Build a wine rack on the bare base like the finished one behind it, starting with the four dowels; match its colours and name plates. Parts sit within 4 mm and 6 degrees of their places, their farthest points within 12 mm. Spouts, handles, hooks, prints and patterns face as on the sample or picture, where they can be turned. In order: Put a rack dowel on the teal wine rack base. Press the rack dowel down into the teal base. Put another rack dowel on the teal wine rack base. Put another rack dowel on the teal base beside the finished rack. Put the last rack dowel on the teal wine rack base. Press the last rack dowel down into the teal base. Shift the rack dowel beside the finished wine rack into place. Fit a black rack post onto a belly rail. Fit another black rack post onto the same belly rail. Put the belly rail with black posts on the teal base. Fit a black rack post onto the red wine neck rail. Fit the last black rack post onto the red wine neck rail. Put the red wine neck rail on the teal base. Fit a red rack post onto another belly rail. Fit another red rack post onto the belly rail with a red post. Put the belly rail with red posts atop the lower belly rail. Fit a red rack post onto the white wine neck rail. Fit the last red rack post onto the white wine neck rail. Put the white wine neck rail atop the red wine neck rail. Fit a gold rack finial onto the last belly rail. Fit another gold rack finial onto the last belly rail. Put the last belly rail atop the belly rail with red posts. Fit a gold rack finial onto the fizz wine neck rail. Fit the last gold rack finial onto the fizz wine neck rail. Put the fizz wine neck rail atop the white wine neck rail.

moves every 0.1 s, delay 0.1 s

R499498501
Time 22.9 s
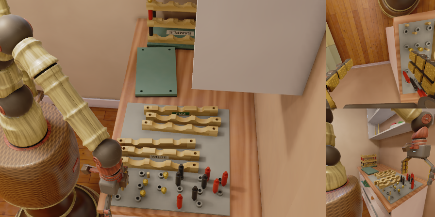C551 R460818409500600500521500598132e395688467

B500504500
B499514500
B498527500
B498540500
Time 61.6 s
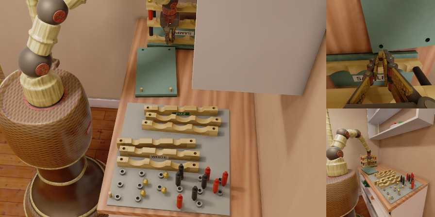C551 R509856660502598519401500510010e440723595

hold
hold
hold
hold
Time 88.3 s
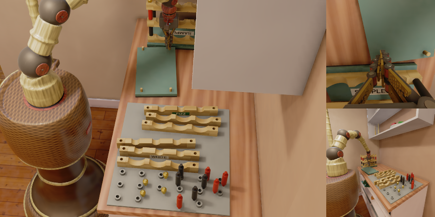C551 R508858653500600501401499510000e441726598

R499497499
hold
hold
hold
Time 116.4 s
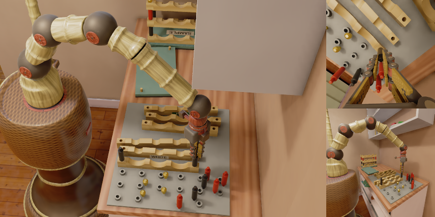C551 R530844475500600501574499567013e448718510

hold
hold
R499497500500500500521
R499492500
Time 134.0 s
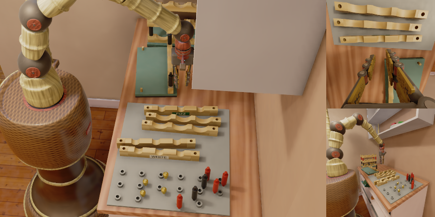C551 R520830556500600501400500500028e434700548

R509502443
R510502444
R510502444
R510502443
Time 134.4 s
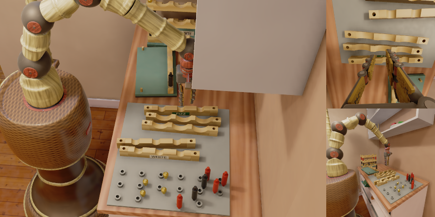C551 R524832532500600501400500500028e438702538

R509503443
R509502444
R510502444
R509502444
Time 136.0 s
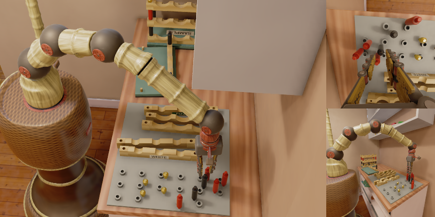C551 R538841455500600500400500500028e453727500

R499499501
hold
R499499502
hold
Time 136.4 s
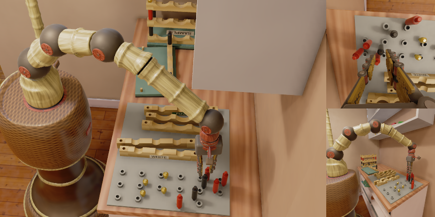C551 R538841455500600500400500500028e453727500

hold
hold
R499507499
R499515498
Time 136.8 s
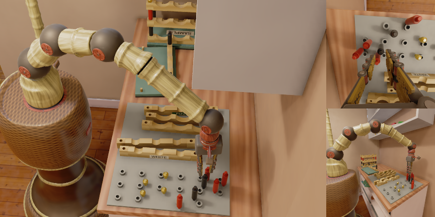C551 R538841455500600500400500500028e453726500

R499519498
R500515499500500500500
R499509501
hold
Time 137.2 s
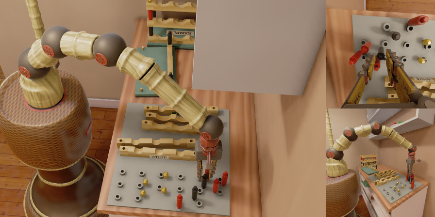C551 R538848454500600500400500500028e455731499

hold
R499497501500500500473
hold
hold
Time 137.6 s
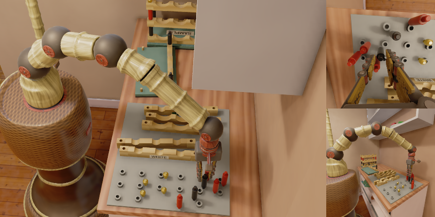C551 R538849454500600500400500500028e455731499

hold
hold
hold
hold
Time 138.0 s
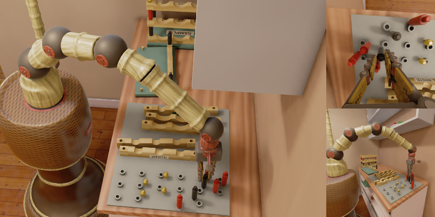C551 R538849454500600500400500500017e455731499

hold
hold
hold
hold
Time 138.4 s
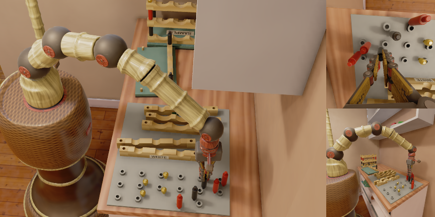C551 R538849454500600500400500500009e455731499

hold
hold
hold
R498497501
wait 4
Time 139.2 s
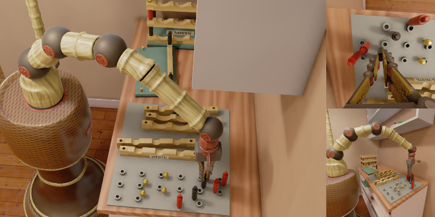C551 R538849454500600500400500500009e455731499

R499489501
R499479501
R499465502
R496456503
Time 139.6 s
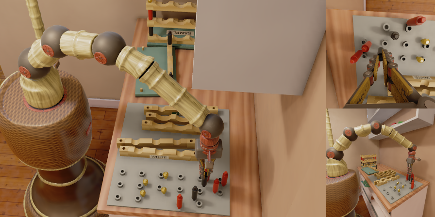C551 R538844454500600500400500500009e454729499

R493449505
R488449508
R481452513
R473457518
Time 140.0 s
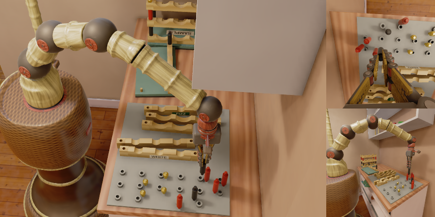C551 R535823456500600500400500500009e448718503

R464469523
R458481526
R455495529
R455503529
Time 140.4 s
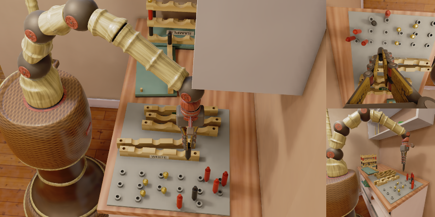C551 R520812466501600500400501500009e434703511

R456511528
R457513528
R456515528
R456515528
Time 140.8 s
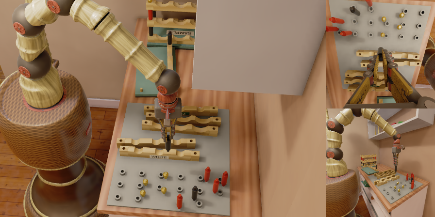C551 R501817478500600500400500500009e421695518

R456515527
R457515527
R457516527
R457516527
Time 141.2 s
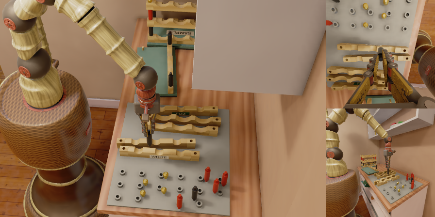C551 R483825490500600500400500500009e410690525

R457515527
R457515527
R459514526
R463513523
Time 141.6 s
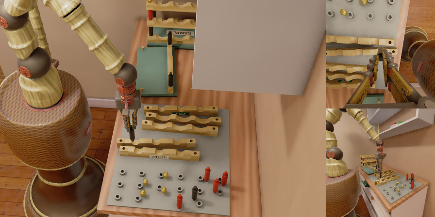C551 R465832502500600500400500500009e400687531

R472509517
R481506511
R491502505
hold
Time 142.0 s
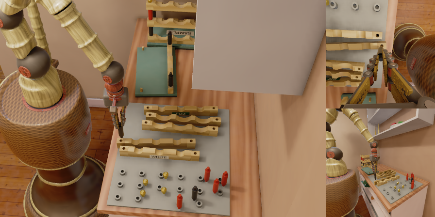C551 R454836508500600500400500500009e393686535

R499499500
hold
hold
hold
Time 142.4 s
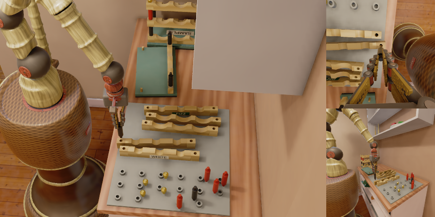C551 R454836509500600500400500500009e393686535

R498498499
R499499498
hold
hold
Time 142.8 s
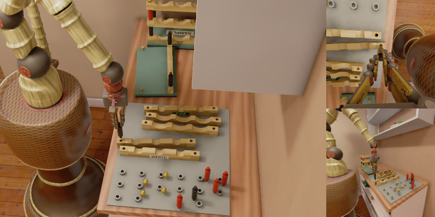C551 R454836508500600500400500500009e393686535

hold
R498502497500500499500
R497506494
R497506495
R499504497
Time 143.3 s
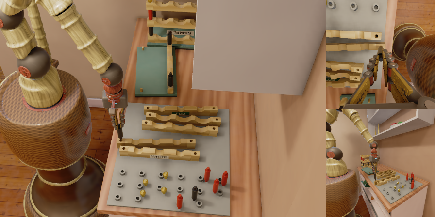C551 R454838507500600500400500500009e394687534

R499503499
R499503500
R498505501
R498508501
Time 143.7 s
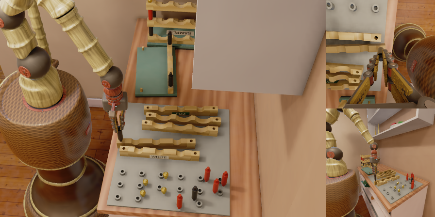C551 R454840506500600500400500500009e395688533

R498510501
R498512500
R497513501
R496513501501500501500
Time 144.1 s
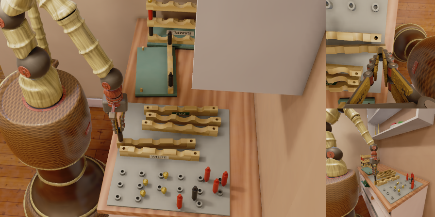C551 R454843507501600500400501500009e398689532

R495511502
hold
hold
R497505501
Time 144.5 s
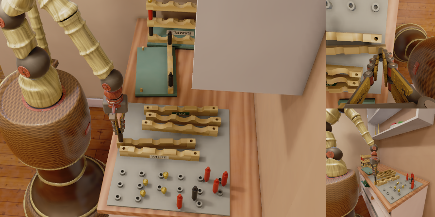C551 R454844506501600500400501500009e399689531

R498500500500499500512
R498499500
hold
hold
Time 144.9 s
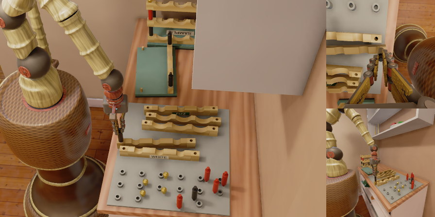C551 R454844506501600500400501499009e398689532

hold
R499498500
R499497500500500500507
R499491500
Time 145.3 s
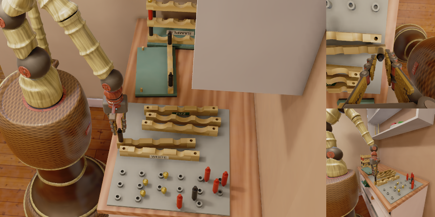C551 R454844506501600500400501499021e398689532

R500485499
R506480494
R514479487
R526483477
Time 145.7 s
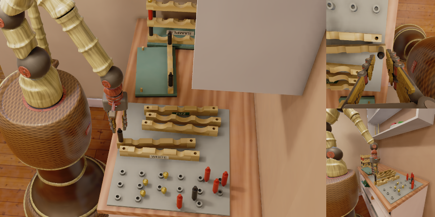C551 R455839506501600500400501499028e395687533

R535489469
R539493465
R540496465
R539498465
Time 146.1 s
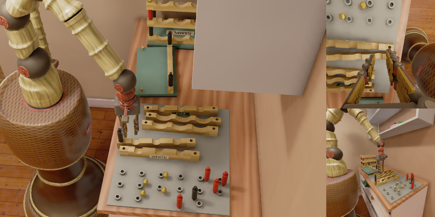C551 R469834494500600500400500499028e404689527

R539499465
R539500466
R539501466
R539502466
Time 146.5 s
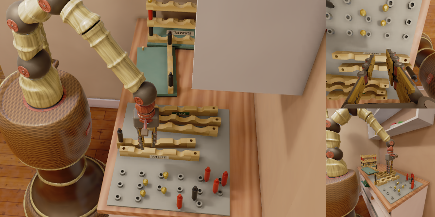C551 R486834479500600501400500499028e417695518

R540502465
R540502465
R540502466
R540502466
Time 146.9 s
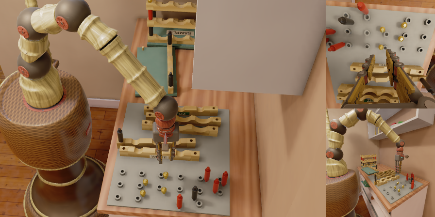C551 R503835464500600501400500499028e430704508

R539503467
R537504469
R533506472
R524507480
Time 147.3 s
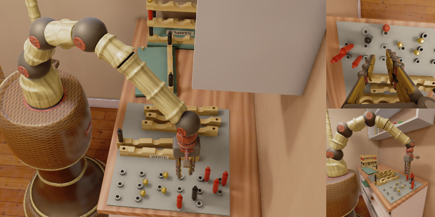C551 R520837449500600501400500499028e442717499

R514507488
R506503496
hold
hold
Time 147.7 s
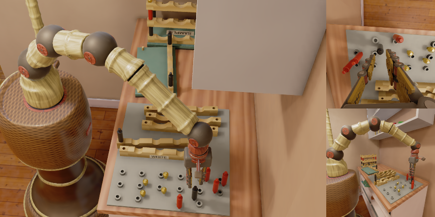C551 R528841442500600501400500499028e448725494

R499498501
hold
hold
hold
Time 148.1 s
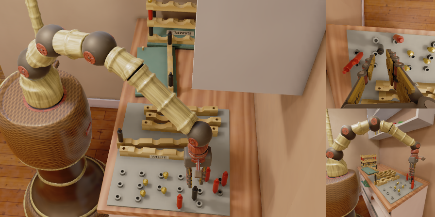C551 R528841442501600500400501499028e448725494

R499498502
hold
hold
hold
R499506499
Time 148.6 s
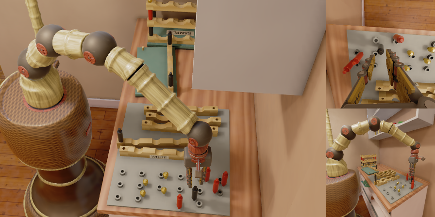C551 R528841443501600500400501499028e448725494

R500515497
R499520498
R500516499
R499509501
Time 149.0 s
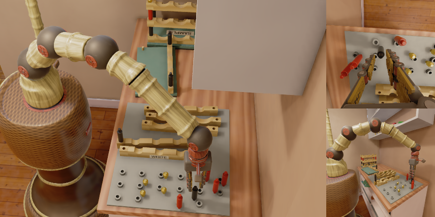C551 R528846441500600500400500499028e449728493

hold
hold
R499497501500500500472
R499498501
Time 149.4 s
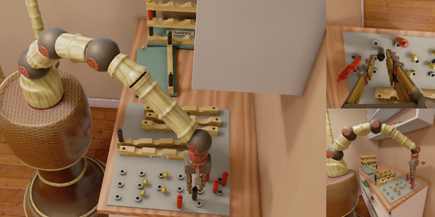C551 R528849441501600500400501499028e450729492

hold
hold
hold
hold
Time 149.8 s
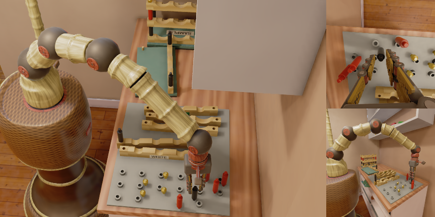C551 R528849441500600500400500499027e450729492

hold
hold
hold
hold
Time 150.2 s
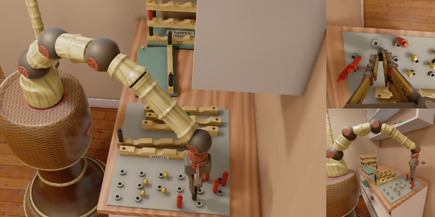C551 R528849441500600500400500499010e450729492

hold
hold
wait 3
R499497502
hold
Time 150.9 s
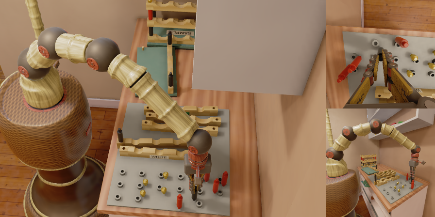C551 R528849441500600500400500499009e450729492

hold
hold
R499490501
R499481502
R499474506
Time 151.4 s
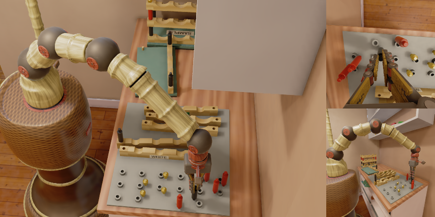C551 R528848441500600500400500499009e449729493

R498475514
R499477530
R499480545
R499484555500500501500
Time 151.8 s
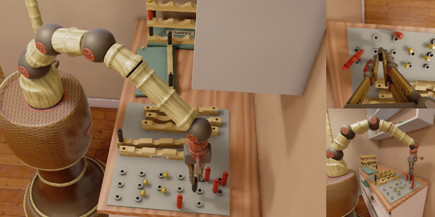C551 R528838447501600500400501499009e447722497

R499489555
R499493548
R498496539
R498497533
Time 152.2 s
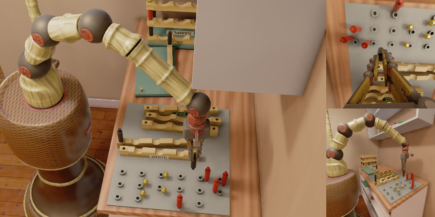C551 R528834469500600499400500499009e444713509

R499497533
R499497541
R499497550
R498499554
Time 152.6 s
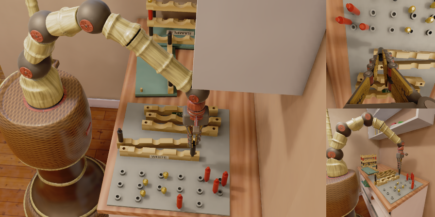C551 R528833485500600500400500499009e443709517

R499501551
R499504537
R499506522
R499504509
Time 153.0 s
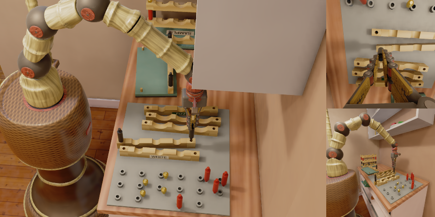C551 R528834505500600499400500499009e442707526

hold
hold
hold
hold
